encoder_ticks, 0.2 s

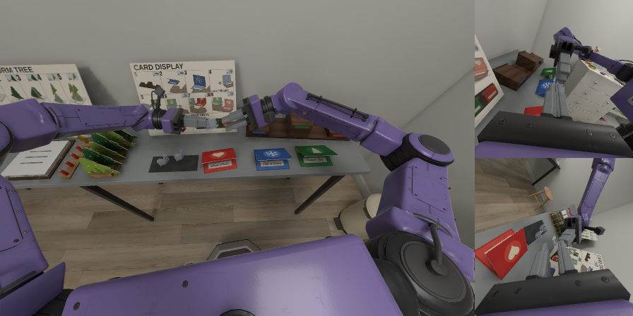R joints 82 54 97 102 -19 -55 52, 511 -42 203, 0 94 -34, 26 33 91, 19. L joints 122 24 26 84 75 -83 92, 540 38 194, -14 -98 -12, -96 10 27, 0. Torso joints 693. Base. Camera 120 -13 577, 55 -9 -83, -16 -99 0
2982,2662,3155,3205,1827,1425,2643,19,3437,2319,2346,3008,2896,1099,3098,0,693,0,0,2048

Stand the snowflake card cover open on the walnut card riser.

2983,2663,3154,3207,1826,1426,2644,19,3438,2320,2346,3009,2896,1100,3097,0,693,-29,1,1982
